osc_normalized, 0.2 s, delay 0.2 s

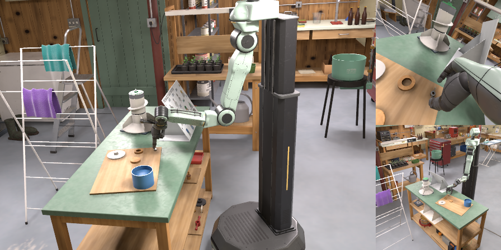R 555 -191 59, 20 -6 -98, -29 -96 0, 33, tips 19 20 149, 20 92 150, 8 52 90, -13 48 80. Base. Camera 888 1737 982, -25 -89 -39, -95 30 -7

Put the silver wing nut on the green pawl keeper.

[0.001, 0.000, -0.071, 0.000, 0.000, 0.000, 0.42, 0.000, 0.006, 0.000, 0.000, -0.007, 0.000, 0.000, 0.000, 0.000, 0.000, 0.000, 0.000, 0.000, 0.000, 0.000]
